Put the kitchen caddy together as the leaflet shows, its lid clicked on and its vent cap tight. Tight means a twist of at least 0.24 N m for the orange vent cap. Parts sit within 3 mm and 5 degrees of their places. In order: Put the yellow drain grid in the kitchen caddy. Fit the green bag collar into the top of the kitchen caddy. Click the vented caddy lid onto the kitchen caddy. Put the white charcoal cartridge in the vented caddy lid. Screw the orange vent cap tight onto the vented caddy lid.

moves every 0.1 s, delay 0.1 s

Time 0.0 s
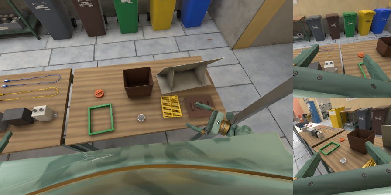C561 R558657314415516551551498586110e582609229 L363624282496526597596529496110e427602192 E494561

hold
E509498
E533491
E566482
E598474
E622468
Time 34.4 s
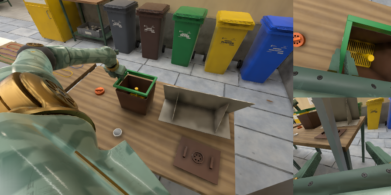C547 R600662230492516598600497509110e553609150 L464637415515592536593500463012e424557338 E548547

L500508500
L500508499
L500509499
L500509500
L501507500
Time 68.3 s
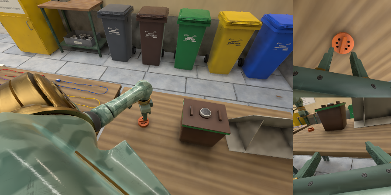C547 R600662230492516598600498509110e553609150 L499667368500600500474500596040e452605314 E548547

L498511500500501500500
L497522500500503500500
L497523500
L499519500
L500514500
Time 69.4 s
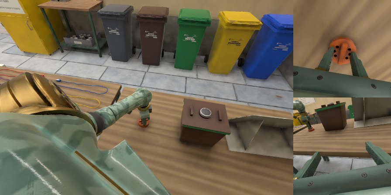C547 R600662230492516598600498509110e553609150 L498679369500600500476500597040e455605314 E548547

hold
hold
hold
L500499500
L500493500
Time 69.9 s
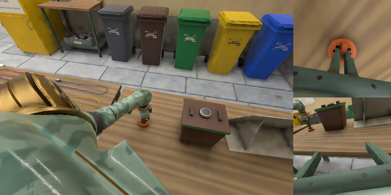C547 R600662230492516598600498509110e553609150 L498679369500600500476500597011e455605314 E548547

L501485501
L507473509500497500500
L513461518500493500500
L519457524500490500500
L523457527500488500500
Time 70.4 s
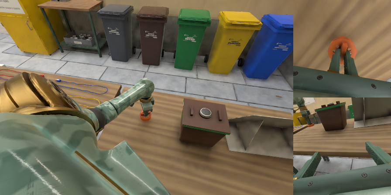C547 R600662230492516598600497509110e553609150 L503663376500600500467500594011e458602319 E548547

L524459526500488500500
L525458524500487500500
L527459522500487500500
L529459522501487500500
L530460519501487500500
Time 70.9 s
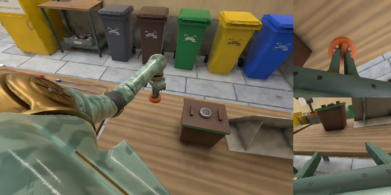C547 R600662230492516598600498509110e553609150 L518640389500600500445500583011e476592331 E548547

L531459516500487500500
L533460512500487500500
L536461508501487500500
L539463501501488500500
L541466494500488499500
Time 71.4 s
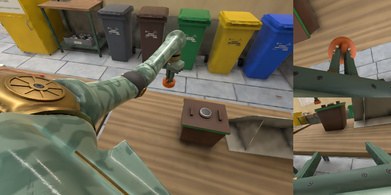C547 R600662230492516598600498509110e553609150 L537619395500600500426500567011e496574337 E548547

L541473485500487499500
L541479477501487500500
L539489468500487500500
L536497461500487500500
L530506457500487500500
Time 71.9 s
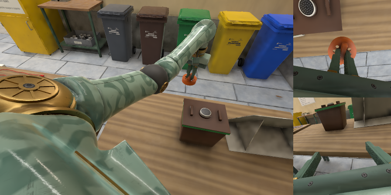C547 R600662230492516598600498509110e553609150 L559610381500600501411500546011e511570329 E548547

L525513455500487499500
L520521456499487499500
L516526459499488500500
L510525471500490500500
L506522482500493500500
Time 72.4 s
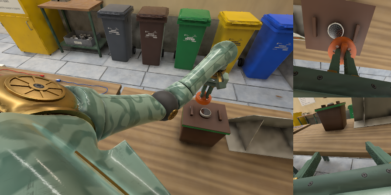C547 R600662230492516598600498509110e552609150 L570621359500600501403500524011e515583314 E548547

L502513492
L500504498500499499500
hold
hold
L504504492
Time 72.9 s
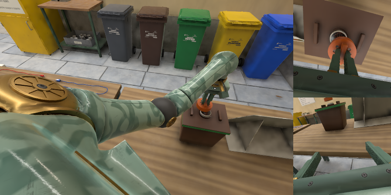C547 R600662230492516598600498509110e553609150 L571625357501600500402501521011e515585313 E548547

L508509484
L507510486
L503509493
L500508498
L499507500
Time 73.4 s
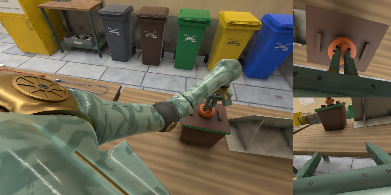C547 R600662230492516598600498509110e553609150 L573630351501600501402501521011e515587310 E548547

L500507500
L500507500
L500506500
L500505500
L500505500500502500500
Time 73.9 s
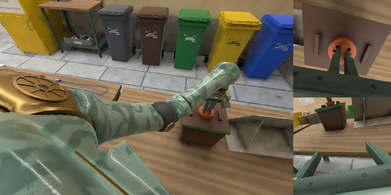C547 R600662230492516598600497509110e553609151 L574633352501600500402501521011e515587311 E548547

L500505500500507500500
L500505500500525500500
L500505499500543501500
L500505499500552501500
L499505499500553501500
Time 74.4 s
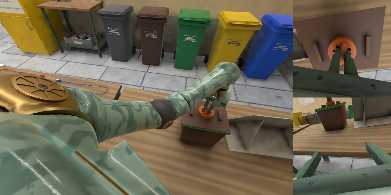C547 R600662230492516598600497509110e553609150 L574633352501600500429500570011e513587314 E548547

L499504499501554501500
L499504499501554501500
L499504499500554501500
L499504499500554501500
L499504499501553501500
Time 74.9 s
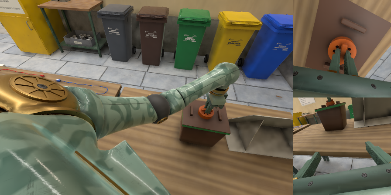C547 R600662230492516598600497509110e553609150 L574633351501600500523500597011e510586318 E548547

L499503499501554501500
L499503499501554501500
L498503499501554501500
L498503500501553501500
L498503500502554502500
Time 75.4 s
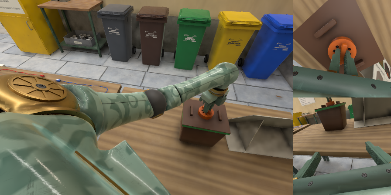C547 R600662230492516598600498509110e553609150 L574633351501600499595499531011e508584322 E548547

L498502500502554501500
L498502500501550501500
L498502500501531501500
L499502500501512500500
hold
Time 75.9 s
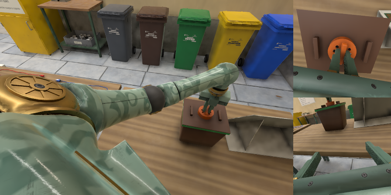C547 R600662230492516598600498509110e553609150 L573633351501600499593499464011e507583324 E548547

hold
L498500500
L499498500501500500519
L499497500
L500495500501500500538
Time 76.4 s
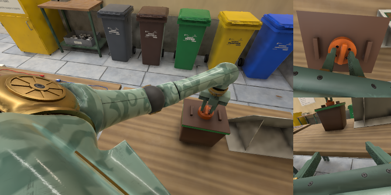C547 R600662230492516598600498509110e553609150 L573632351501600500593499464030e507583324 E548547

hold
L501499500
hold
L500499500500497500518
L500499500500478500500
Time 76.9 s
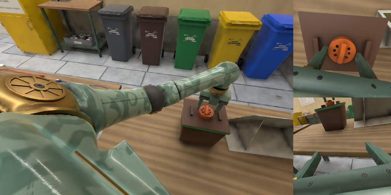C547 R600662230492516598600498509110e553609150 L573632351500600500594500466086e507582324 E548547

L500500500500459499500
L500500499500451499500
L500500499499449500500
L499500500499449500500
L499499500500449499500
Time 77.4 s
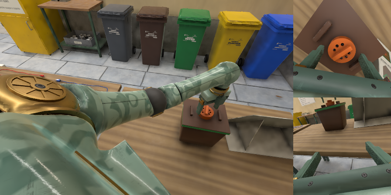C547 R600662230492516598600498509110e553609150 L573632351500600500586500552086e508584321 E548547

L500499500500449499500
L500500500500449500500
L499500500500449500500
L500500499500449500500
L500500500499449500500
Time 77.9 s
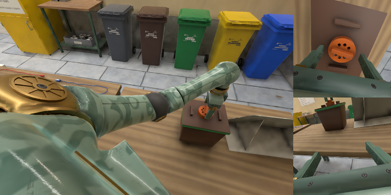C547 R600662230492516598600498509110e553609150 L573632351500600500504500600086e510586318 E548547

L500499500500450499488
L500500500500450499500
L500501499500449500470e503501494
L499501500500449500500
L500501500500453499500
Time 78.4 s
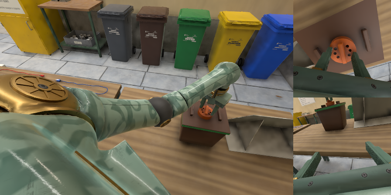C547 R600662230492516598600498509110e553609150 L573632352500600500419500559048e512587314 E548547

L500501499500471500500
L499500500500490500500
hold
L500500500500501500460
L500499500500501500460
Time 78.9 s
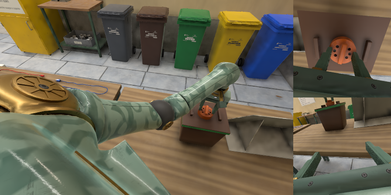C547 R600662230492516598600498509110e553609150 L573633351500600500407500536034e513587312 E548547

L500499500500500500466
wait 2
L500502500
L500503500500504500500
L500504500500522500500
L500504500500541500500
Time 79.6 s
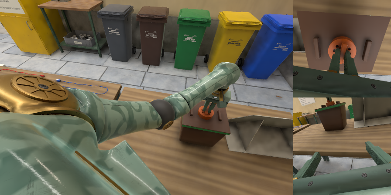C547 R600662230492516598600497509110e553609151 L574633352500600500409500542011e513587314 E548547

L500505500500550501500
L500505500500552501500
L499505500500551501500
L499505500501551501500
L499506500501552501500
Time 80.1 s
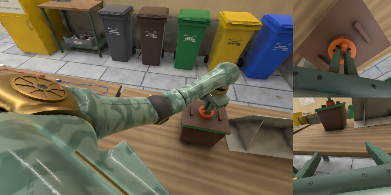C547 R600662230492516598600497509110e553609151 L574633352501600500481500598011e510586318 E548547

L499506500500552501500
L499506500500552501500
L499506500501551501500
L499506500501552501500
L499507500501551501500
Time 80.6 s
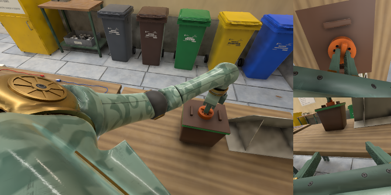C547 R600662230492516598600497509110e553609151 L574633351501600500571499570011e508584321 E548547

L499507501501551502500
L499507501501552502500
L499507501501552501500
L500507501501548500500
L500507501501531500500
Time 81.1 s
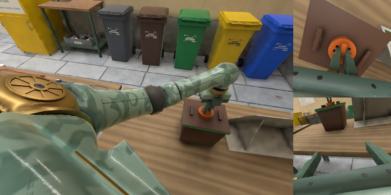C547 R600662230492516598600497509110e553609151 L574633352501600500598499482011e507582324 E548547

L499507500501512500500
L499507500
hold
L499506500
L499503500500501501500
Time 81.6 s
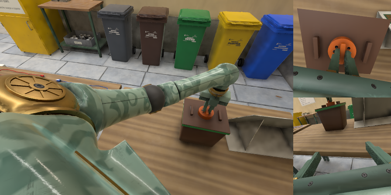C547 R600662230492516598600497509110e553609151 L574633352501600501594499466013e507582324 E548547

L499499500500500500500
hold
L499498500500501500538
hold
hold
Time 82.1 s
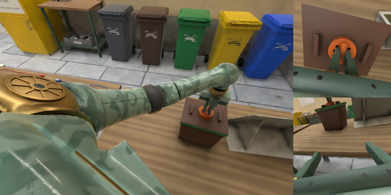C547 R600662230492516598600498509110e553609150 L573632351501600501594500466043e507582324 E548547

hold
L500499500
L500492500
L497483501
L486476507502500497500
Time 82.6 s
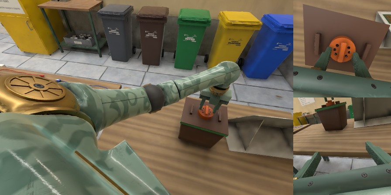C547 R600662230492516598600498509110e553609150 L573629352501600501594500466050e506582325 E548547

L475473510503500494500
L468475502505500492500
L469476489507500491510
L476478473507500490500
L485481464507500490500
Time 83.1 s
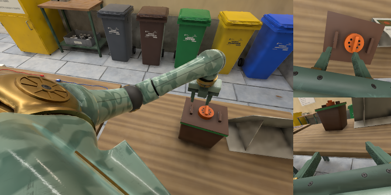C547 R600662230492516598600497509110e553609150 L559615348517598512593488465060e485590330 E548547

L489485468505500492500
L490489478503500494500
L494495489
hold
hold
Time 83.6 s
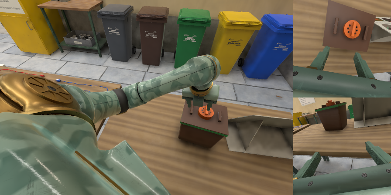C547 R600662230492516598600497509110e553609150 L555609338526595519592482464060e478592330 E548547

L500500499500500500500
hold
hold
hold
hold
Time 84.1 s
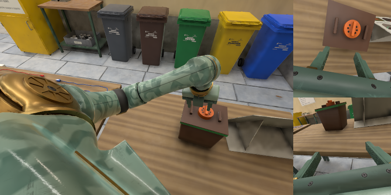C547 R600662230492516598600498509110e553609150 L555609338526595519592482464060e478592330 E548547

L500500500
hold
hold
hold
hold
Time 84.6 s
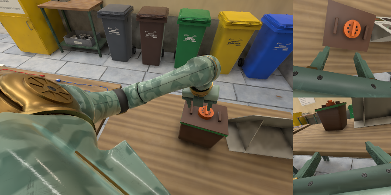C547 R600662230492516598600498509110e553609150 L555610338526595519592482464060e478592330 E548547

done
